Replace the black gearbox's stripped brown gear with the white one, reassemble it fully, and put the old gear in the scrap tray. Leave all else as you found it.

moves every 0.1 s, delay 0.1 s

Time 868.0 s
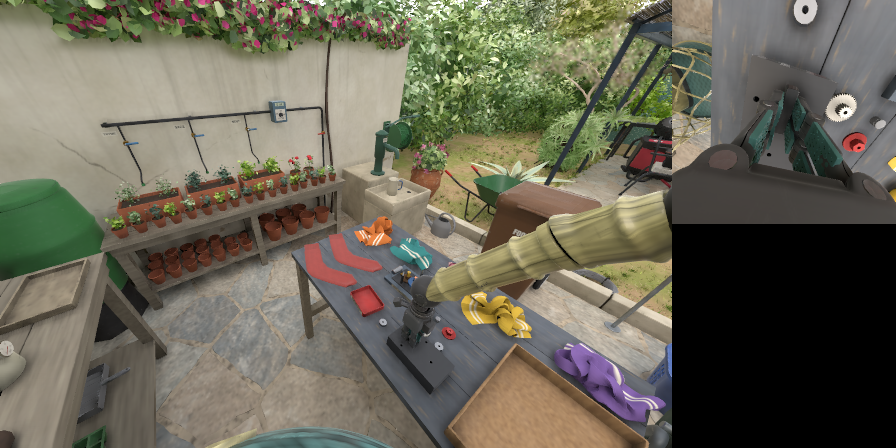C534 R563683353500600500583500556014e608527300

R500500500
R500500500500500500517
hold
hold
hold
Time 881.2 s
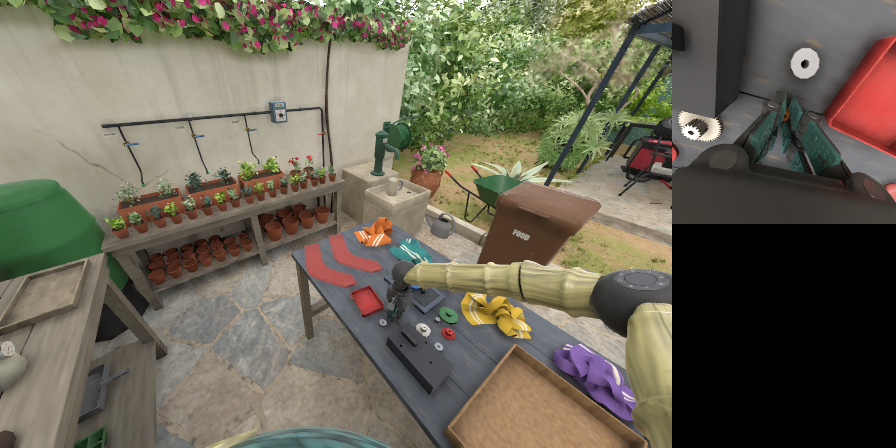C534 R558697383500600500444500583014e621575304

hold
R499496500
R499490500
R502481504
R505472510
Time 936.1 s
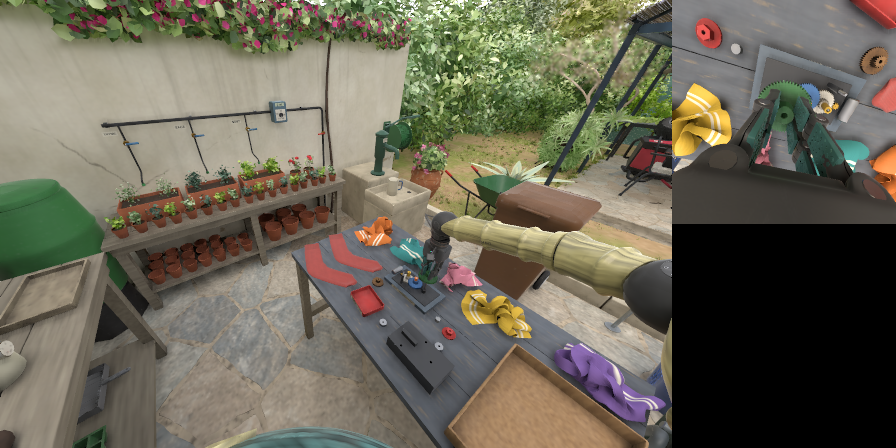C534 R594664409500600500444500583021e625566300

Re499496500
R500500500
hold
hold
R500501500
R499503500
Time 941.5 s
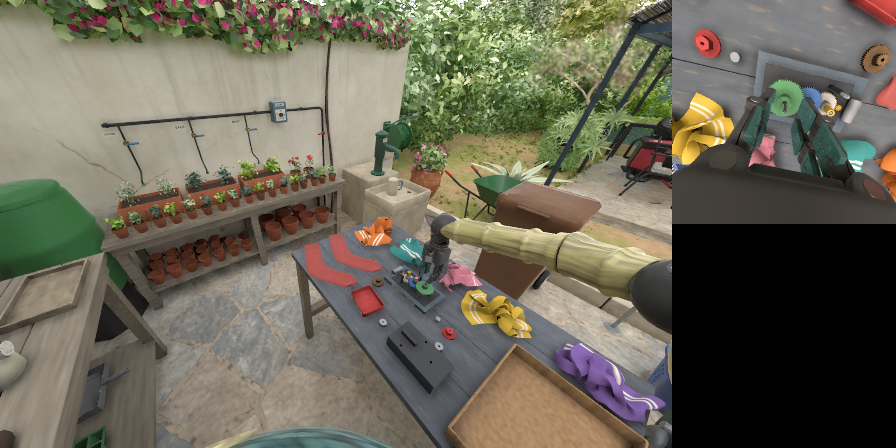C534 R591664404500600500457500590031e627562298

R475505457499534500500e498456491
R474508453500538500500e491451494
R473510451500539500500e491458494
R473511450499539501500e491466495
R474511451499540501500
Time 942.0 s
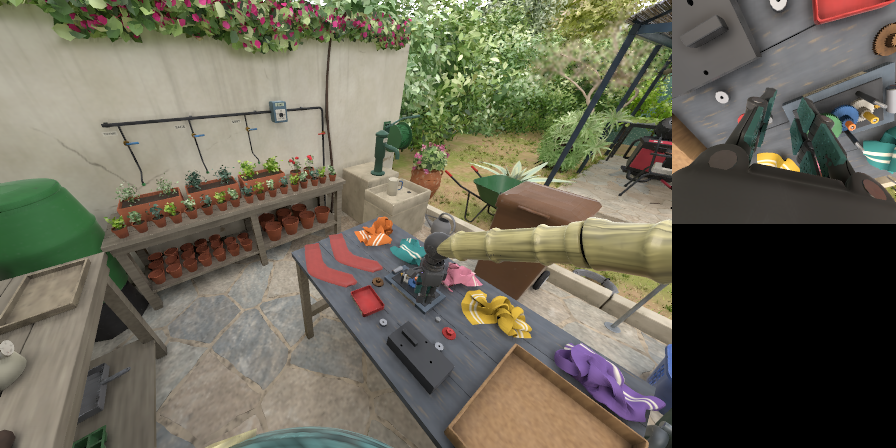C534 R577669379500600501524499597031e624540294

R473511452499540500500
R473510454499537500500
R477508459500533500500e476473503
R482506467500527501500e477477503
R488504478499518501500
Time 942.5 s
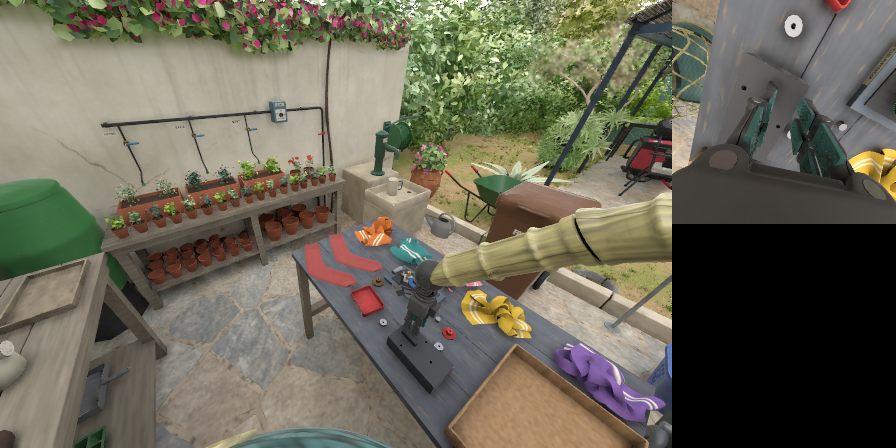C534 R564674356500600501577499563031e612524295

R493502488499510500500
hold
R499501499
hold
hold
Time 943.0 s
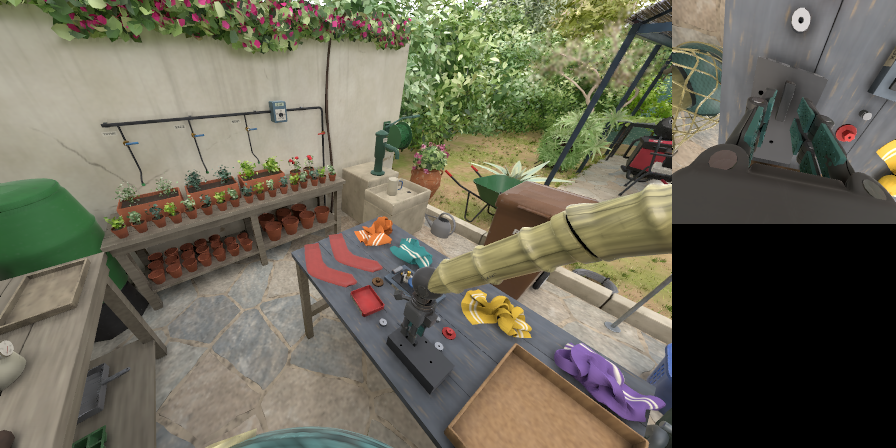C534 R562675353500600500583500556031e609523296

R500507500
R500515499
R500518499
R500515500
R500509500
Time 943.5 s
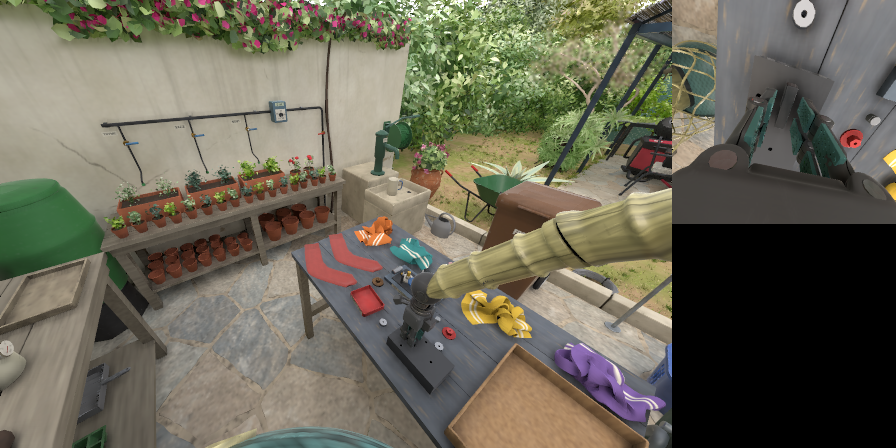C534 R563681353500600500583500556031e609527299

R500504500
hold
hold
R500499500500501500478
hold
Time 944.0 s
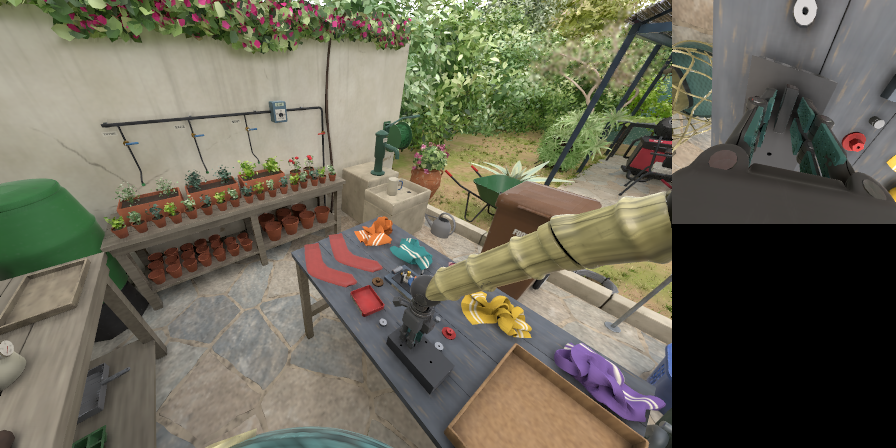C534 R563682353500600500583500556031e609528299

R500500500500500500500
hold
hold
hold
R500493501500500500494
R501485505
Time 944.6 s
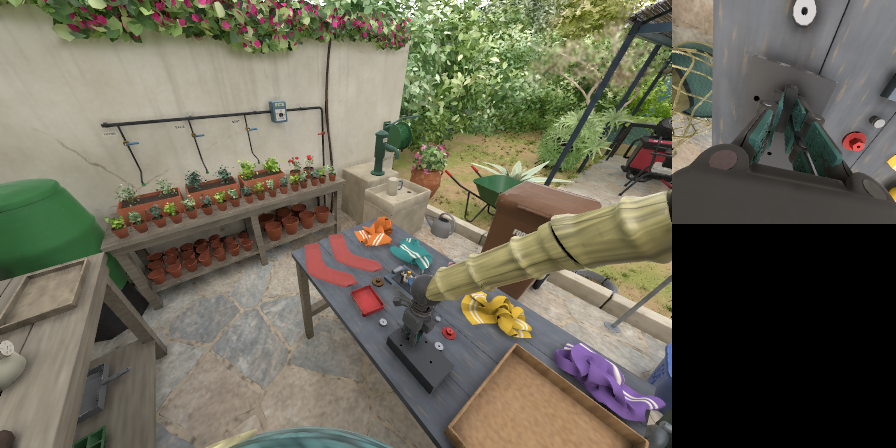C534 R563681353500600500583500556014e609527299

R504475518
R508469532e509497493
R512469545e509503496
R513472554e506511502
R514474557e502515506
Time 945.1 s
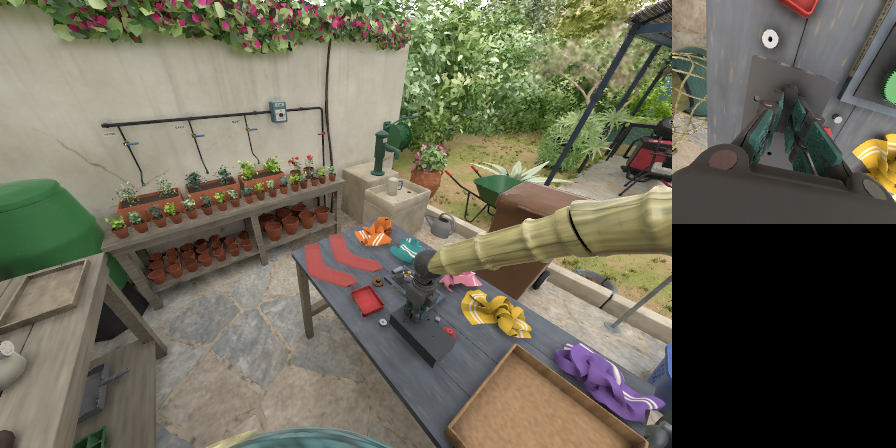C534 R567667372500600499583501556014e613528296

R515473558e498515509
R515473557e495516511
R515474558e490518515
R514480560e485524519
R515486560e480529522
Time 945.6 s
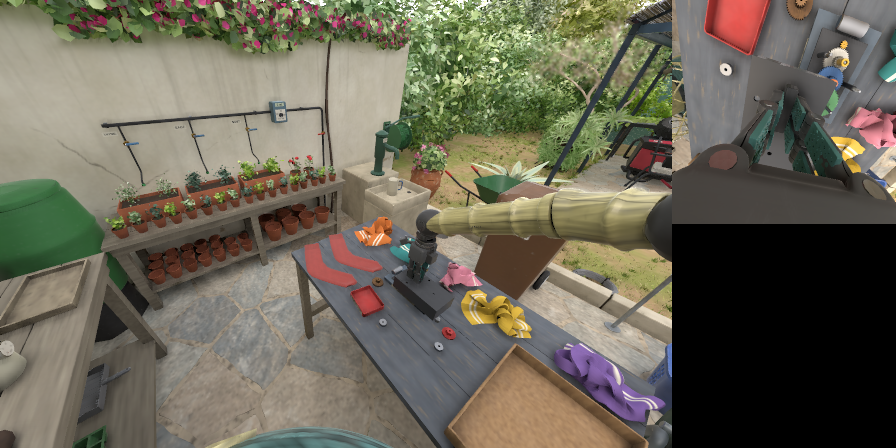C534 R576653403499600499583501556014e610539304

R514494557e477535524
R512499551e475536523
R509504536
R505504522
R502503509
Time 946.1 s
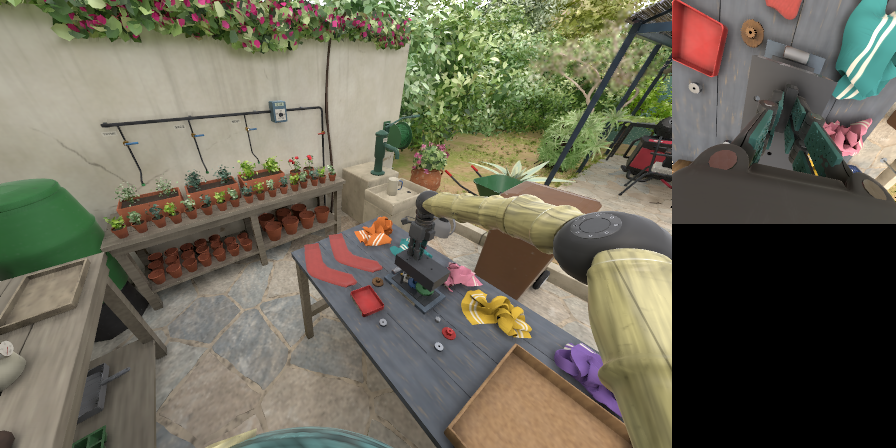C534 R582653426499600499583501556014e599556314

R500500502
hold
hold
hold
R500502500
R500504499
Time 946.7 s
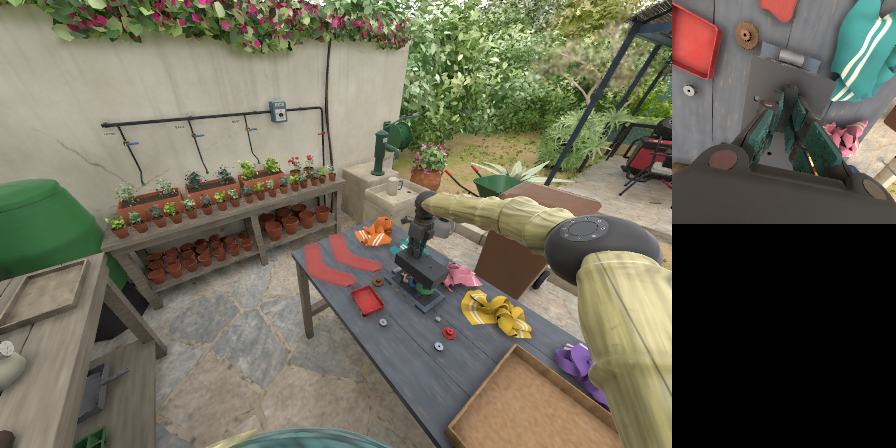C534 R582653427500600500583500556014e599557314

R499505499
R500505500
R500505500
R500505500
R499504500
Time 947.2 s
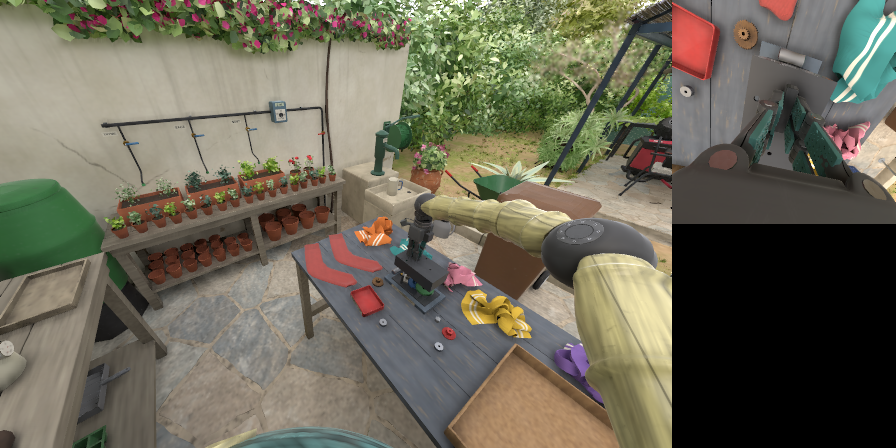C534 R582656427500600500583500556014e598559315

R499504500
R500504499
R500505499
R500505500
R500505500
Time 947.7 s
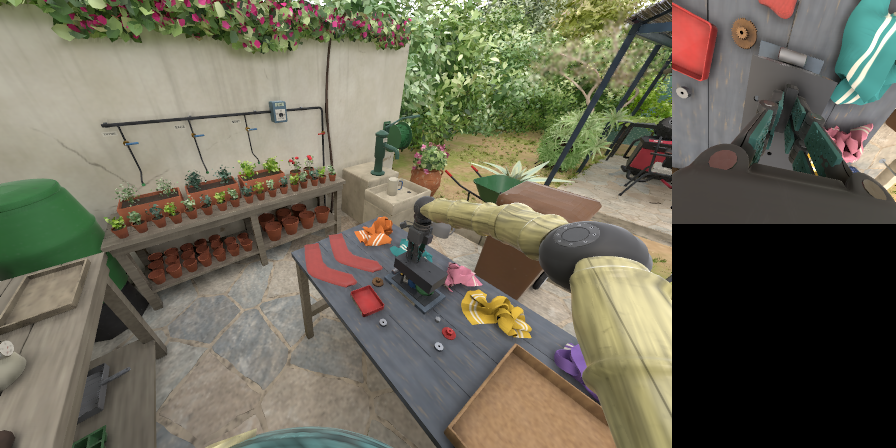C534 R582659427500600500583500556014e598560315

R500505500
R500505499
R500505499
R500504500
R499504500
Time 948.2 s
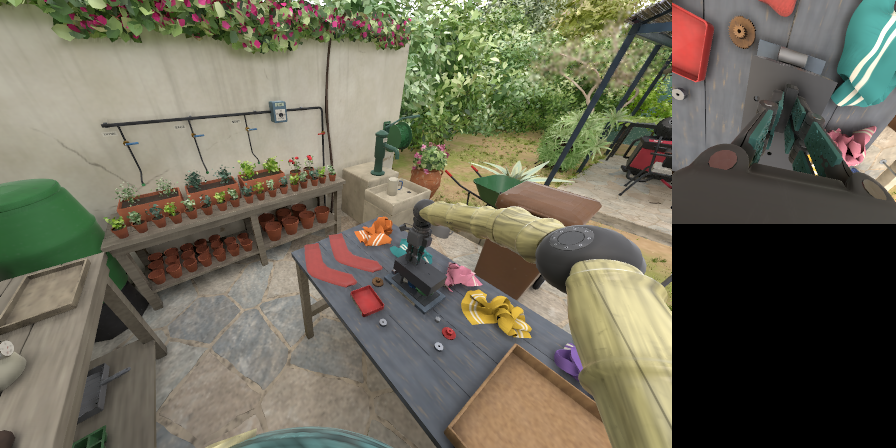C534 R582662427500600500583500556014e598562315

R499505500
R500505499
R501504499
R500504500
R500505500
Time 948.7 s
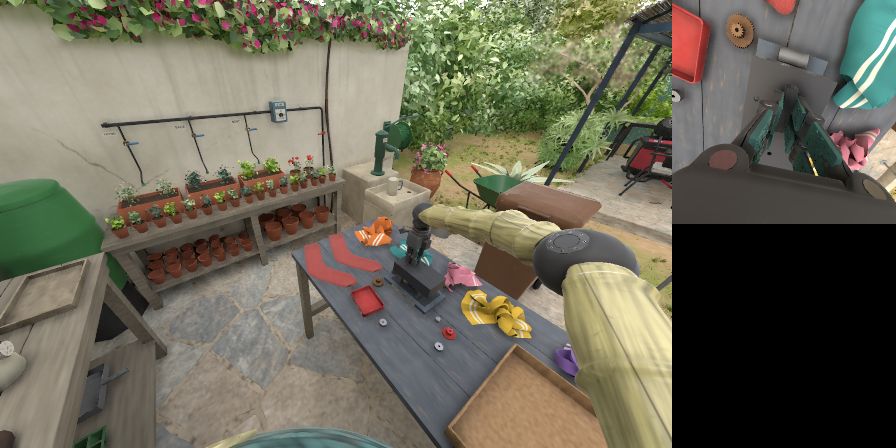C534 R582665427500600500583500556014e598564316

R499505500
R500505500
R500505500
R500505500
R500505500
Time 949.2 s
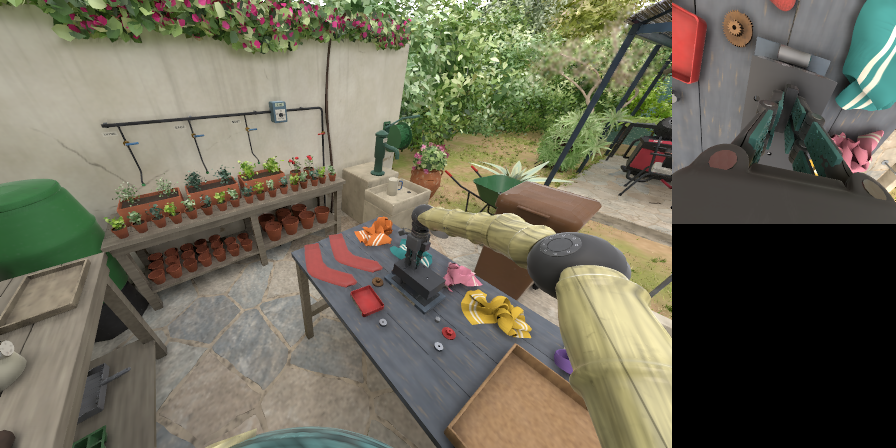C534 R582668427500600499583500556014e598567316

R500504500
R500505500
R500504500
R499505500
R500505501
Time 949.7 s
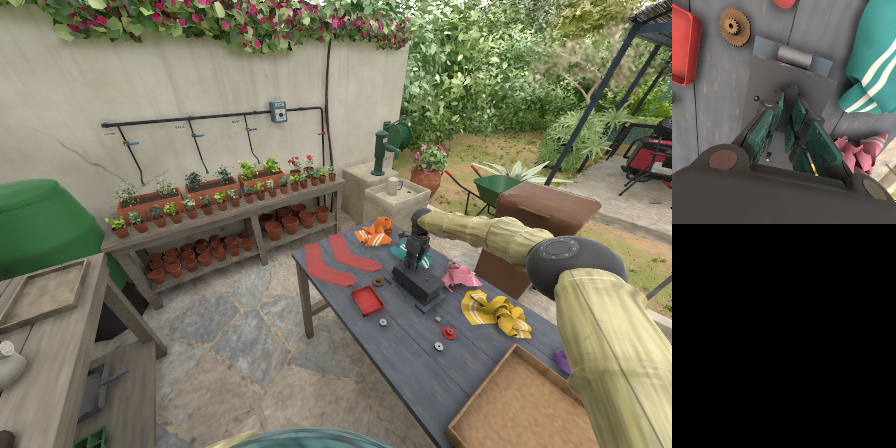C534 R582671426500600500583501556014e598569316

R500507501
R500505501
R500505501
R500505501
R500505501
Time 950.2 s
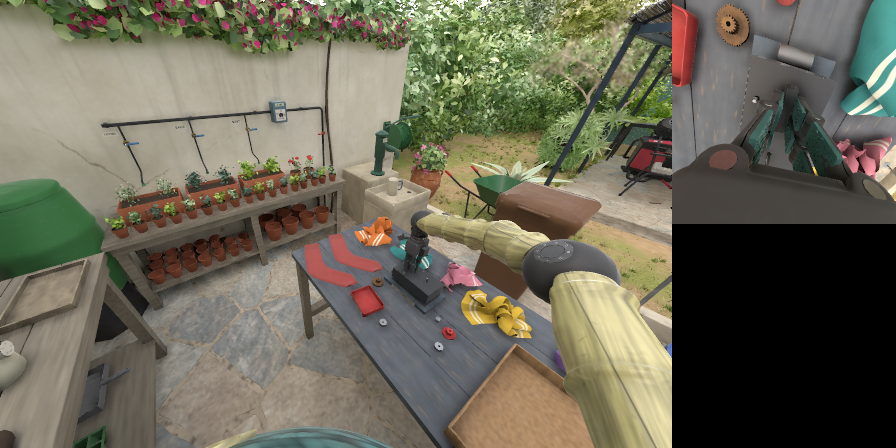C534 R582674427500600499583501556014e597571317

R500505501501500500517
hold
R500501500
hold
hold
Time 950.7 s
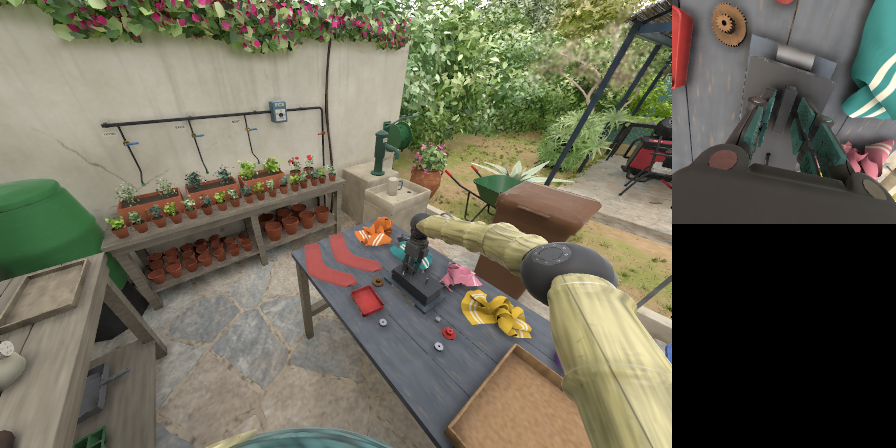C534 R582676427500600500583500556031e597572317

hold
hold
R500493500e498493501
R499486499
R496480495
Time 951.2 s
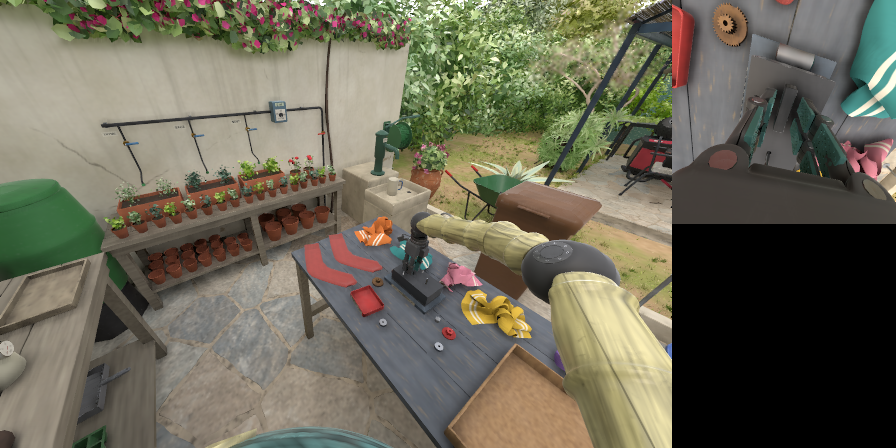C534 R581672426500600500583500556031e597569316

R492480489500500500509
R484487477
R474499465
R468510457e508470490
R466516454499500500500
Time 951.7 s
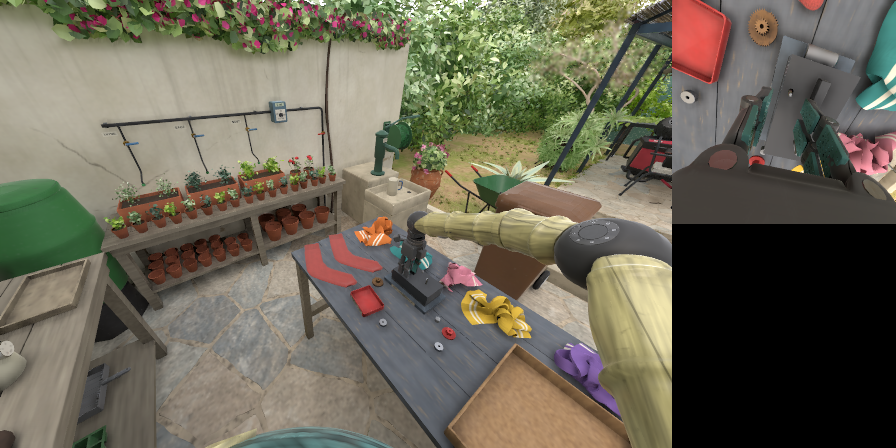C534 R571669413500600501583499556040e602553312

R465520454
R465523454
R467525454e493488500
R467525455e488488502
R469523459e487493504
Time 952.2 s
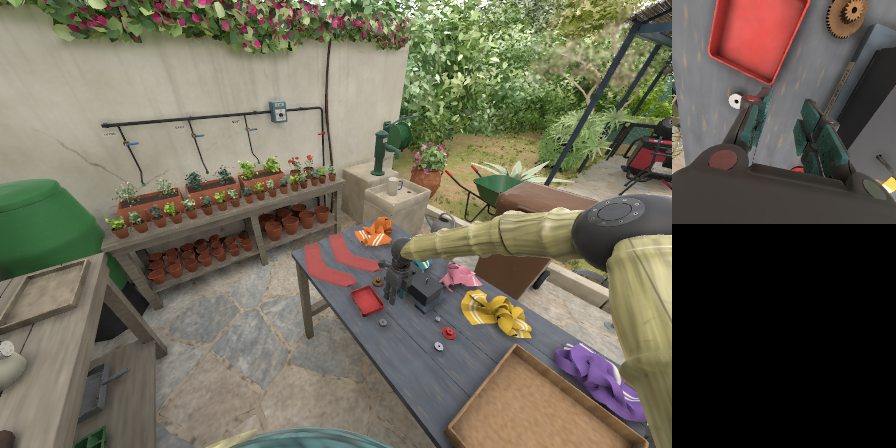C534 R551683385500600501583499556040e599544311

R474520465e487495504
R483514476e490496503
R489508485e494498502
R495503494e498500501
R498501498e500501500
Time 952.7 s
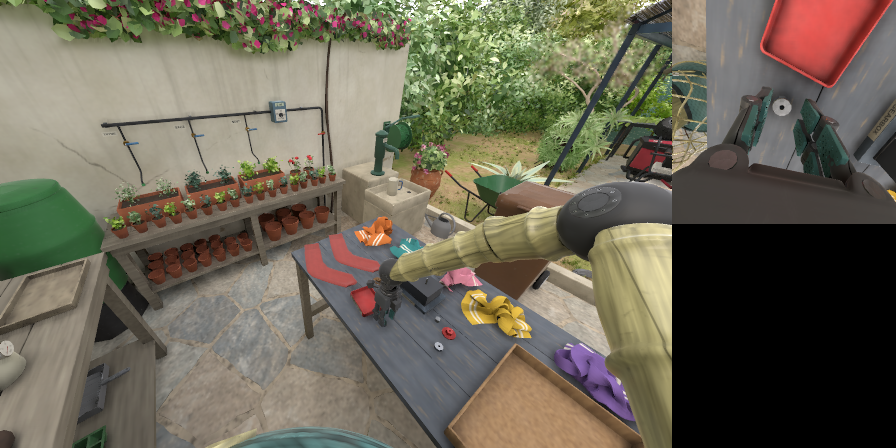C534 R544689376500600500583500556040e594542312

Re501501500
hold
R500501500
R500507499
R501513499
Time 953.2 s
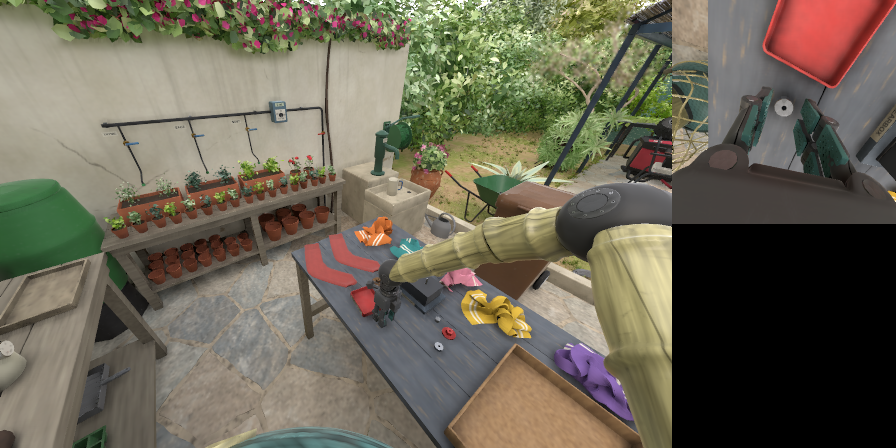C534 R544690376500600500583500556040e595543313

R501516499
R501514499
R500509499
R499504500
hold
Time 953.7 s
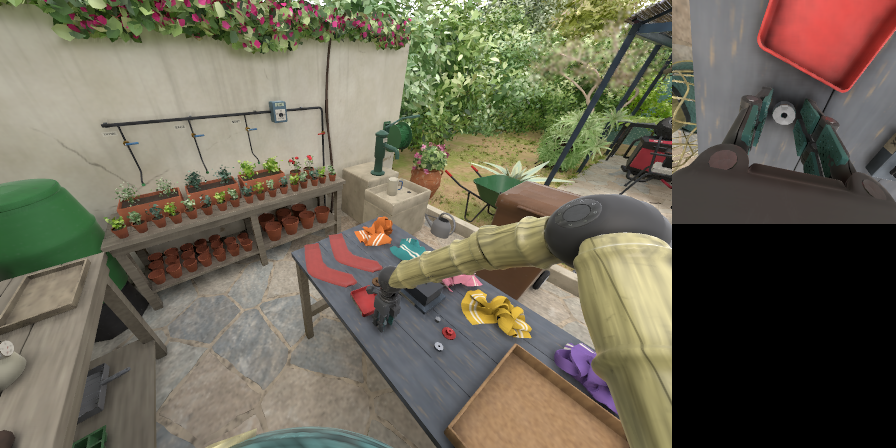C534 R545696376500600500583500556040e594548314

hold
R500500500500500500480
hold
hold
hold
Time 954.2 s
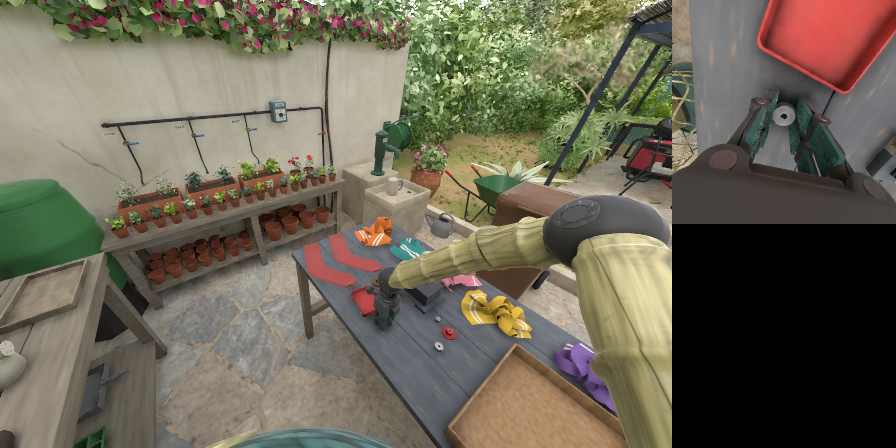C534 R545696376500600500583500556026e594548314

hold
R500499500500500500493
R500499500500500500504
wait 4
R501493500
R503486502
R511477511e509489493
R521472521e514491491
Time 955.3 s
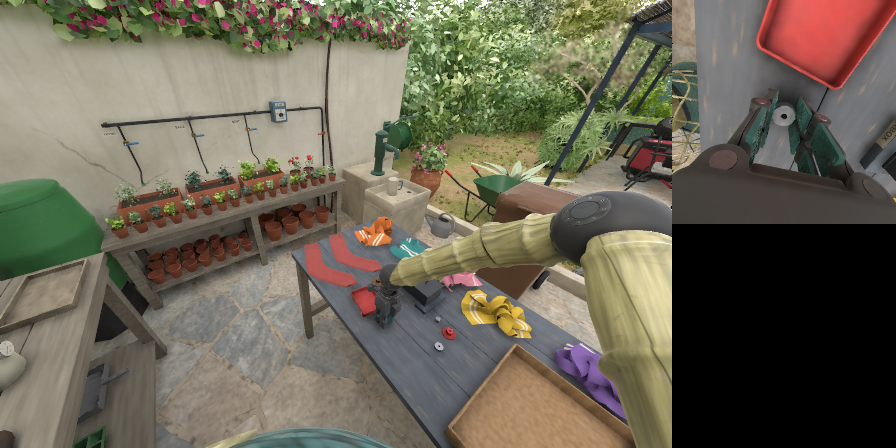C534 R547690377500600500583500556026e596545313

R532470531e520497490
R537473536e521506492
R540474539e519507492
R541473540e514508495
R541474540e510509497
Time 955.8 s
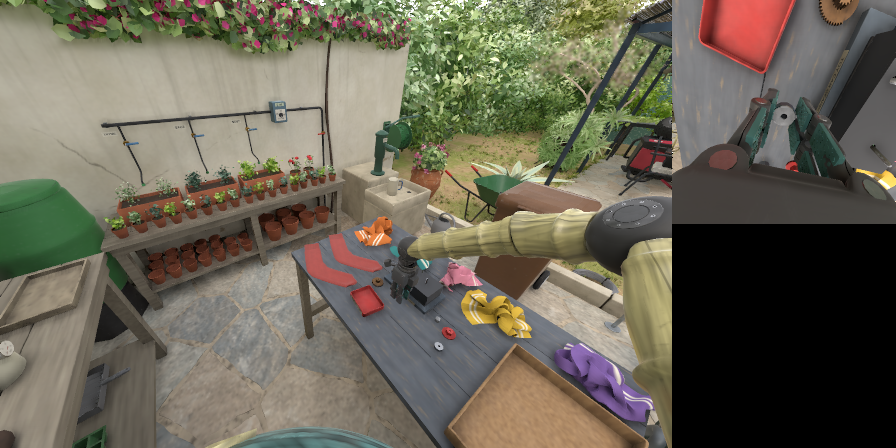C534 R566675397500600499583501556026e606547308

R540476540
R542480541
R542488541
R538497539
R532506533
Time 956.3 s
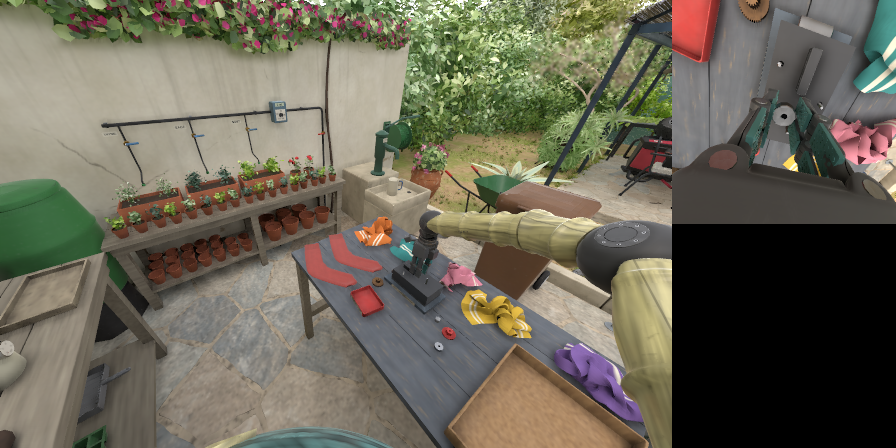C534 R589666418499600499583501556026e607560311

R521510522
R511511512
R504507505
hold
hold
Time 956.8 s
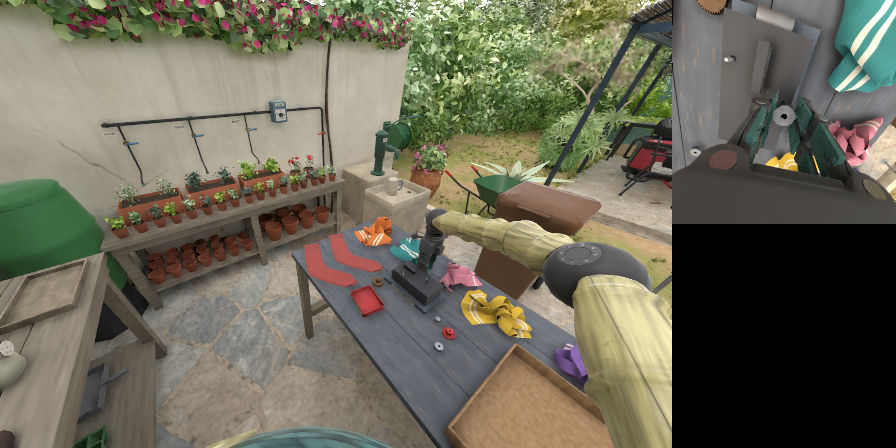C534 R595670425500600500583500556026e604569313

hold
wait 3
R499500499
R498501499
R499503499
R500504500
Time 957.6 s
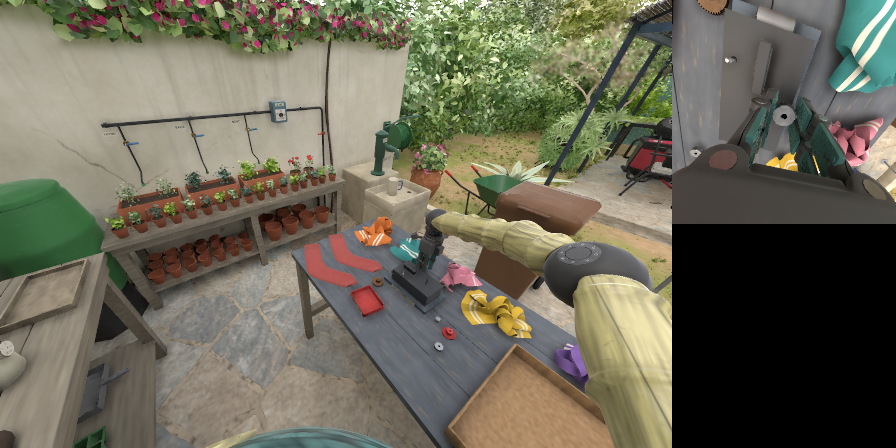C534 R595671425500600500583500556026e604569313

R500505500
R499505500e496499501
R499505500e497500501
R500504500
R500505500
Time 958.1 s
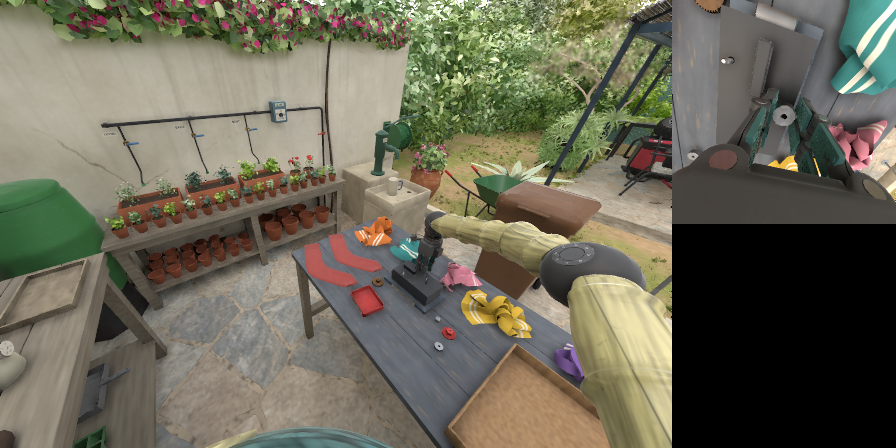C534 R595673425500600500583500556026e603570314

R500505500500500500510
R500502500500500500505
hold
hold
hold
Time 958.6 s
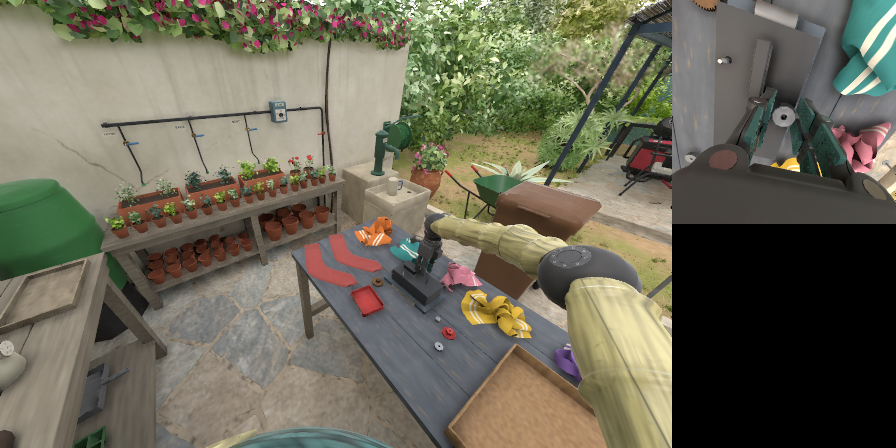C534 R595675425500600500583500556031e603571314

hold
R502499502
R503499505
R496500512
R490500518
R489500513
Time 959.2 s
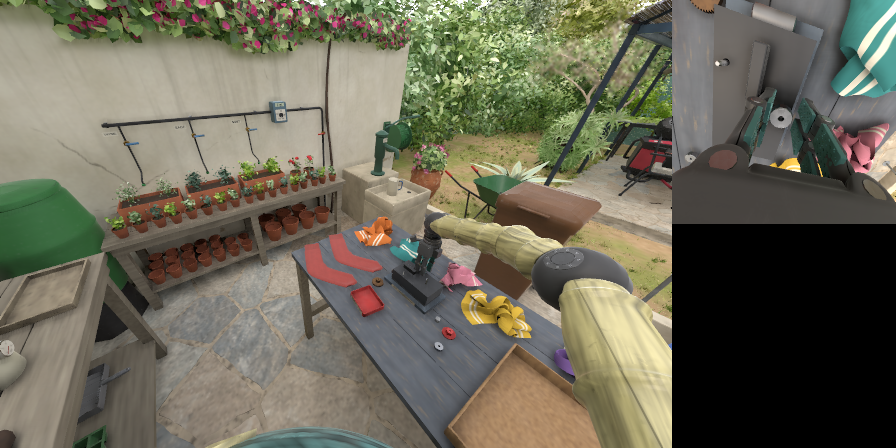C534 R593675429499600499583501556032e598576317

R493500499
R507500477
R521499464
R519498474
R509498497
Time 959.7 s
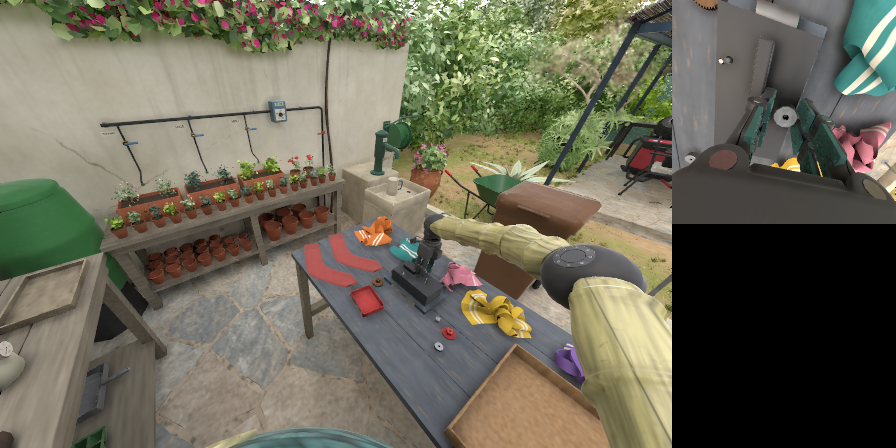C534 R597675421500600500583500556031e608568311

R491500523
R480501536
R481501525
R490500503e493495502
R508500478e522475488
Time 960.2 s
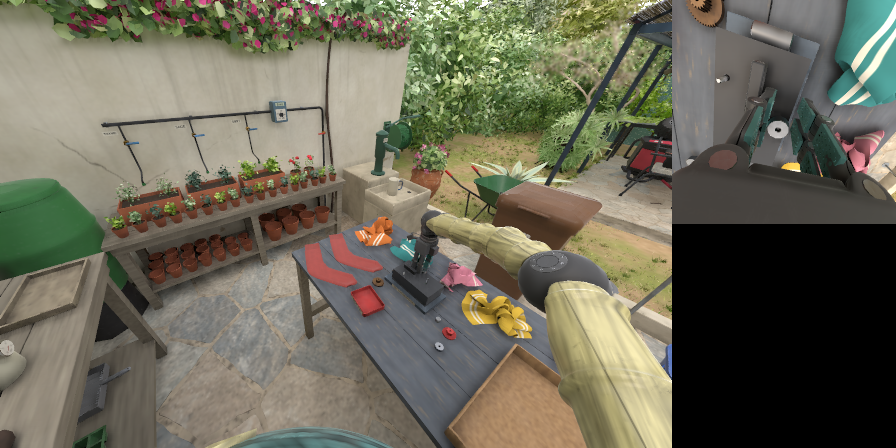C534 R592675429500600499583501556031e598575316

R521499465
R519499475
R509498498
R491499523
R480500536
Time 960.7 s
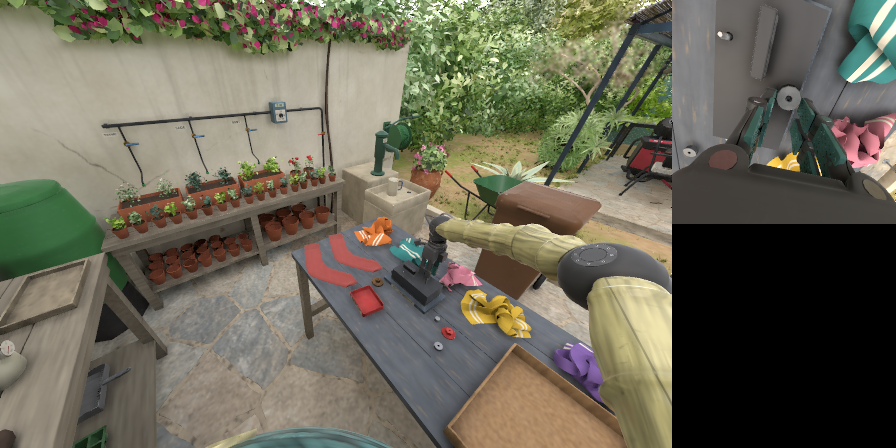C534 R596675424499600500583501556032e604571314

R481500524
R490500503
R508499478
R521499464e538468479
R519499475
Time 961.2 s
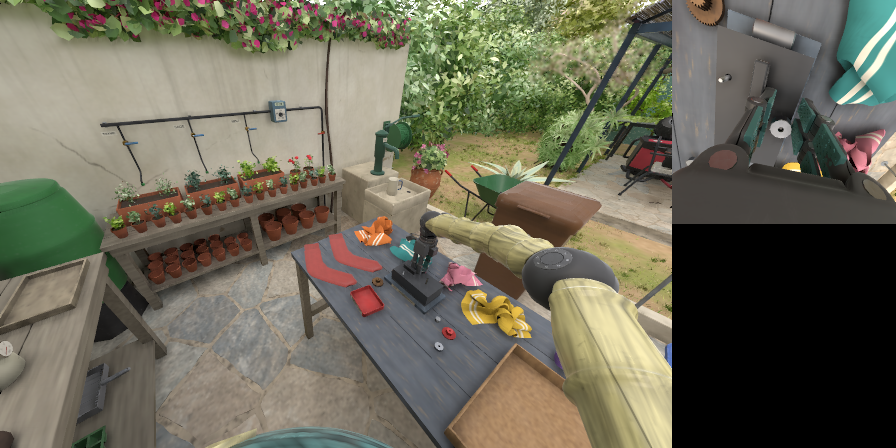C534 R594675424500600500583500556031e606568312

R509499498
R491500523
R480501535
R481500525
R490500503
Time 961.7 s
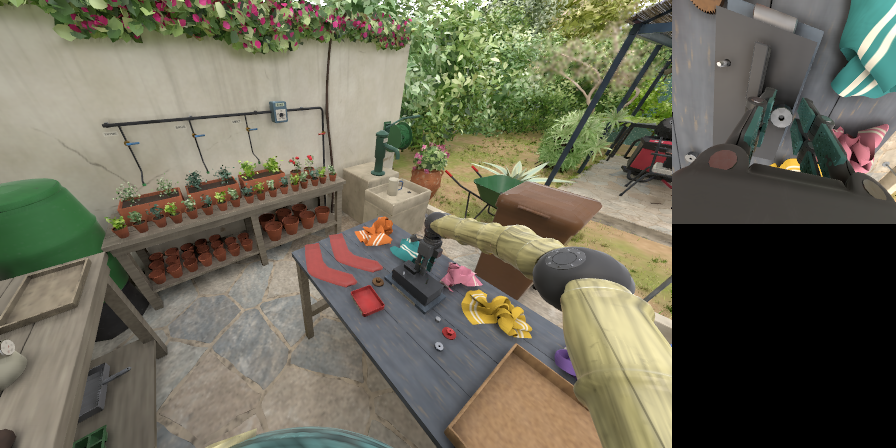C534 R593675429499600499583501556031e597576317

R508500478
R521499464
R519499475
R509499497
R491500522
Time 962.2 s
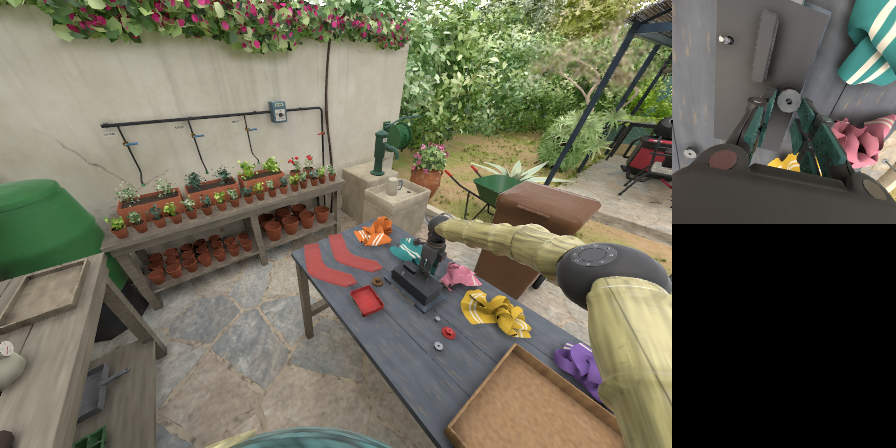C534 R598675421500600501583500556031e607569312

R480501535
R481500525
R490500503e493496503
R507500478e521475489
R521499465
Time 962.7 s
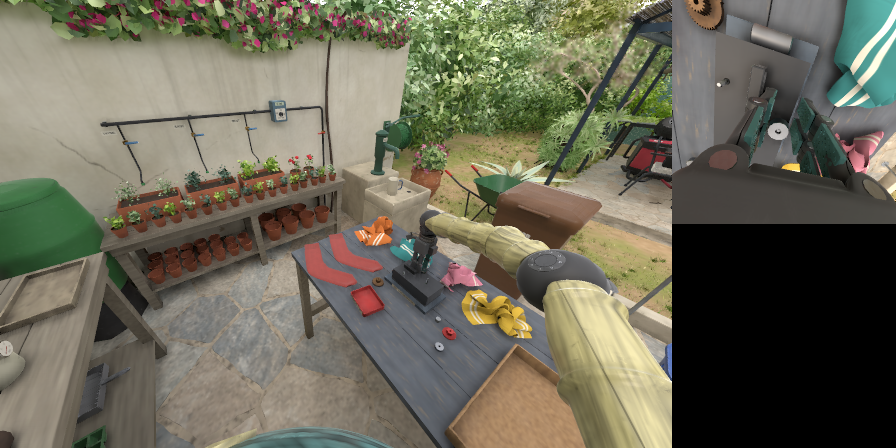C534 R592675428500600500583500556032e601572315

R519499475
R509499497
R491500523
R480500536
R481500525
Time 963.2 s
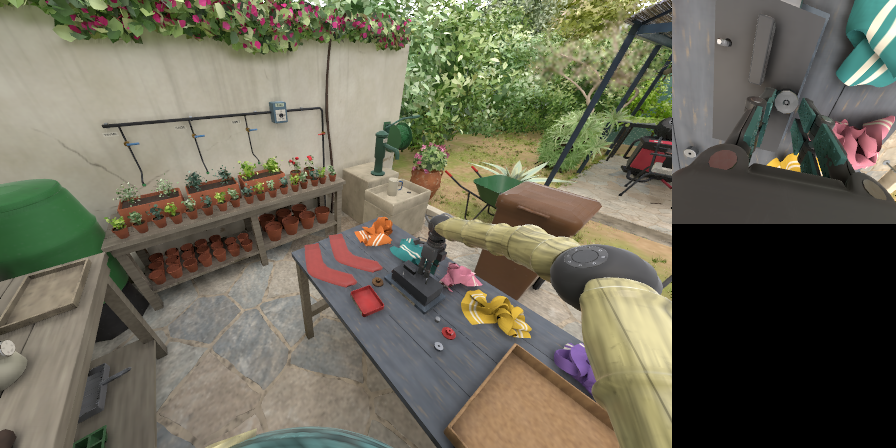C534 R595675426499600499583501556032e600575316

R490500503
R508500478
R521499464
R519499475
R510499497
